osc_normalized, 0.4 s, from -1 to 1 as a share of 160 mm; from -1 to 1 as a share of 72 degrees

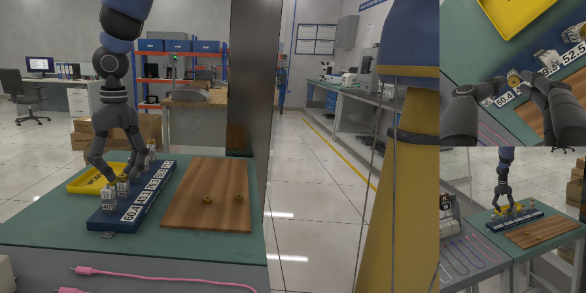R -31 -1003 95, 0 0 -100, -61 79 0, 27, tips 0 -25 176, 15 24 178, -15 24 178. Base. Camera 629 -837 373, -94 12 -31, 12 99 3

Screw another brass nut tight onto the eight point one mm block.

[0.006, 0.018, 0.002, -0.002, 0.003, 0.604, 0.65, 0.000, 0.000, 0.000, 0.000, 0.000, 0.000, 0.000, 0.000, 0.000, 0.000, 0.000, 0.000]
